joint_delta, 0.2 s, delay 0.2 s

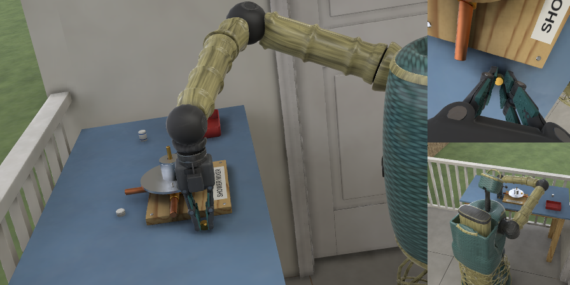R joints 112 9 77 104 110 77 -17, 592 200 27, 0 0 -100, -96 -29 0, 17. Torso joints 439. Base. Camera 163 1272 702, 30 -87 -39, -95 -27 -15

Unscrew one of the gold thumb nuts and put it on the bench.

R500500500500500500500518 B500500500
